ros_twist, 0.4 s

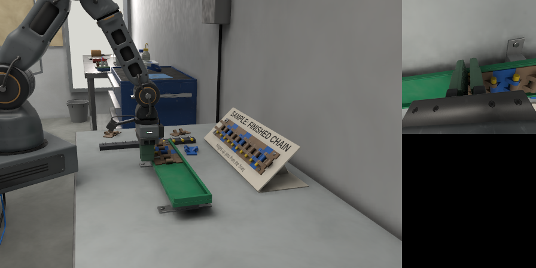R 355 -187 69, -1 1 -100, 49 87 0, 8. Base. Camera -300 -1019 459, 70 65 -29, 69 -72 2

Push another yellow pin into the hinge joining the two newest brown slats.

twist: {linear: {x: 0.042, y: -0.024, z: 0.000}, angular: {x: 0.00, y: 0.00, z: 0.00}}
gripper: {position: 0.000}
cmd_vel: {linear: {x: 0.000, y: 0.000}, angular: {z: 0.000}}
